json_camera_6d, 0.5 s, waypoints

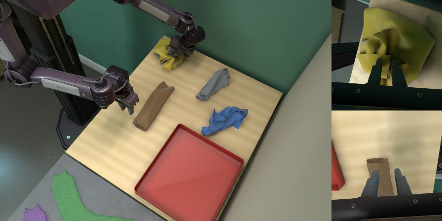R -153 -4 1169, 6 52 85, -84 -43 32, 30. L 30 -275 1430, -46 20 86, 84 42 35, 17. Base. Camera 1957, 2 -48 -88
{"right": {"position": [-0.153, -0.004, 1.169], "rotation": [-0.535, 0.735, -0.417, -0.843, -0.431, 0.321], "gripper": 0.030}, "left": {"position": [0.030, -0.275, 1.430], "rotation": [0.294, -0.882, 0.368, 0.835, 0.424, 0.350], "gripper": 0.017}, "base": [0.000, 0.000, 0.000]}

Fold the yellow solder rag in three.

{"right": {"position": [-0.153, -0.004, 1.169], "rotation": [-0.535, 0.735, -0.417, -0.843, -0.431, 0.321], "gripper": 0.030}, "left": {"position": [0.027, -0.277, 1.431], "rotation": [0.296, -0.882, 0.366, 0.839, 0.423, 0.343], "gripper": 0.014}, "base": [0.000, 0.000, 0.000]}
